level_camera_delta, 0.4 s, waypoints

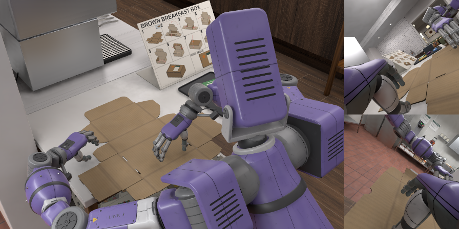R -12 888 954, -11 99 -8, -79 -14 -59, 88, tips 15 -4 125, 21 98 125, 4 99 125, -12 99 122. L -293 883 965, 31 79 53, -39 62 -68, 38, tips 15 -21 124, 21 -74 125, 4 -75 125, -12 -75 122. Base. Camera 1783, -1 60 80, 100 2 0

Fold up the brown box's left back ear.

R497518504500500500501t500500500i500501500m500500500r500500500 L504508509500500500502t500502500i500499500m499501500r500500500 B500500500
